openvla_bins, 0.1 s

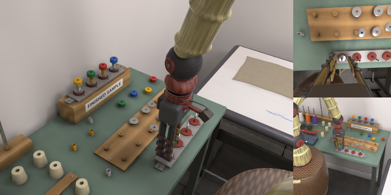R 63 140 779, -7 79 60, 54 -48 69, 40. Camera 623, 7 -79 -60

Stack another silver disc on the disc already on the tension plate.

126 118 123 128 128 128 78
